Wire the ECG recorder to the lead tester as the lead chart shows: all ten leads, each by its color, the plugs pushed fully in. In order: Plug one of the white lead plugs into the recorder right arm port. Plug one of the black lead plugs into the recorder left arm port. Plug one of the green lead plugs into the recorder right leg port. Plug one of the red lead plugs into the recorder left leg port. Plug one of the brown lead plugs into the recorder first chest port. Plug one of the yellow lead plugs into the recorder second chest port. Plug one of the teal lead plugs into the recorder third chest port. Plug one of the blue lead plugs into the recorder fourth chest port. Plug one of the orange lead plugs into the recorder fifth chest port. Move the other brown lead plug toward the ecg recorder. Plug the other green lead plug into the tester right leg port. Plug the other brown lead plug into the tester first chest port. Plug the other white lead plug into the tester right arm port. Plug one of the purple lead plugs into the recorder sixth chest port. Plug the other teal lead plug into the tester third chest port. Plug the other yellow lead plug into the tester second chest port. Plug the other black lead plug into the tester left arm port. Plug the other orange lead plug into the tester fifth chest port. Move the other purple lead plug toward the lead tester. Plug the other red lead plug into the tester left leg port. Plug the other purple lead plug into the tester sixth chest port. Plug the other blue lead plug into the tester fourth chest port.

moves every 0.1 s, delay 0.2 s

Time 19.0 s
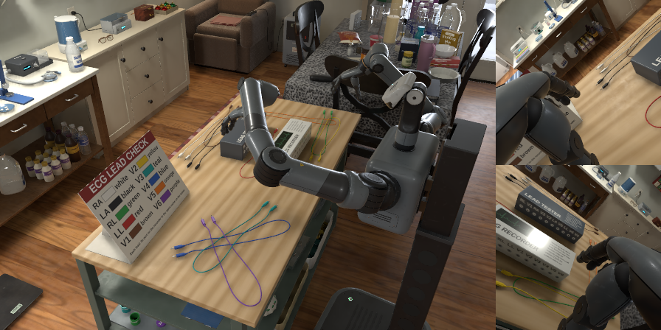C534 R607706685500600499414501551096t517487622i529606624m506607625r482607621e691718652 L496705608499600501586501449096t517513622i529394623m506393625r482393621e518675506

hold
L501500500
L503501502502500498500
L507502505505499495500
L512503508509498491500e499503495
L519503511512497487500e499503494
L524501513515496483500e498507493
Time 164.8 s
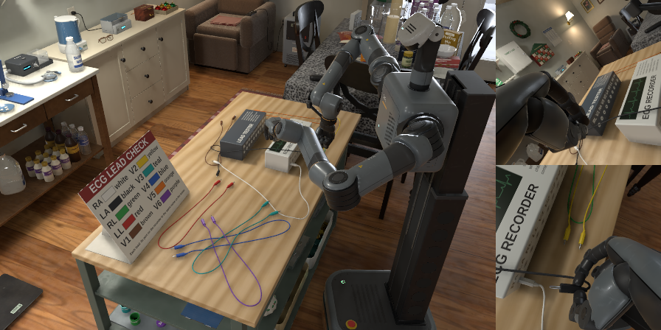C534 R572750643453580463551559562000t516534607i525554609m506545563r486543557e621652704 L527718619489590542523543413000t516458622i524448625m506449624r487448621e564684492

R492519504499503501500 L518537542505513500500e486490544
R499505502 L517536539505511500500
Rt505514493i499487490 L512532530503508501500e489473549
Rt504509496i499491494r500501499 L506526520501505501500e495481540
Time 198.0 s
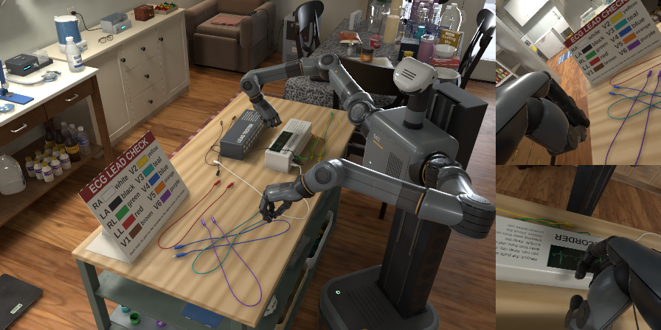C534 R523744687504595530571519432012t518527607i526566609m506544574r487540567e583674684 L521703487480598503597520484000t515460621i524451625m506450624r487448621e638672450

B500500583
Lt500500501 B500500582
B500500580
B500500576
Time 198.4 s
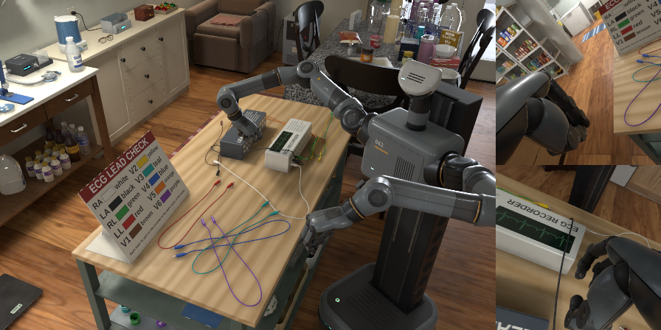C534 R500744652496595530586519452012t518527607i526566609m506544574r487540567e559674665 L547703458480598498598520508000t515460621i524451625m506450624r487448621e670672451

Lt500500499 B500500573
Lt500500499 B500500568
B500500562
B500500556
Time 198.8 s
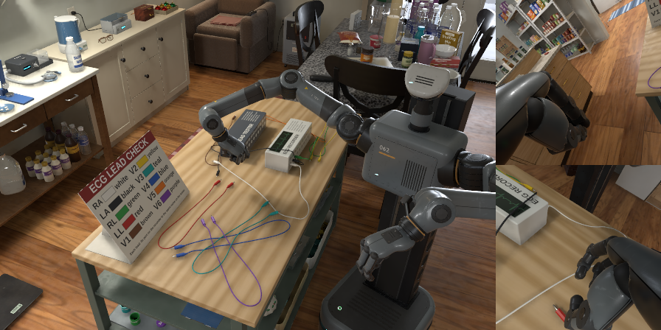C534 R487744615489595529594519473012t518527607i526566609m506544574r487540567e541674641 L578703437481598494593520531000t515460622i524451625m506450624r487448621e699672459

B500500550
R500500501 L499500501 B500500541
B500500533
R500501502 B500500525
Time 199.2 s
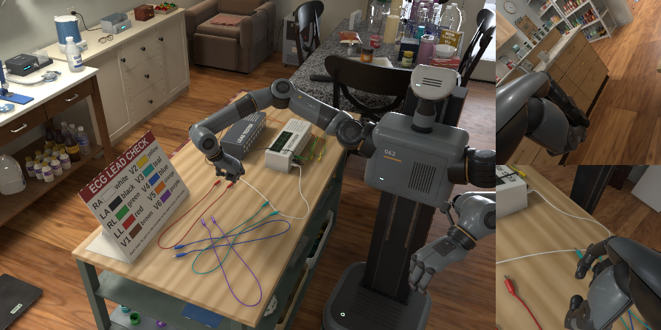C534 R483744586484595526598519490012t518527607i526566609m506544574r487540567e532674621 L603703427482598490586520546000t515460621i524451624m506450624r487448621e719672469

B500500517
R500500502 L498500501t500499500 B500500508
Li500497500 B506500501
B518500499
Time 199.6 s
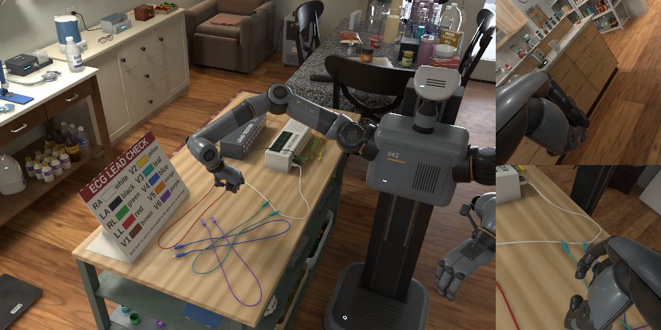C534 R483744573482595525598519498012t518527607i526566609m506544574r487540567e529674611 L615703423483598489582520553000t515460621i524451624m506450624r487448621e727672475

Lt501499500 B534500500
B546500501
B553500501
B553500501
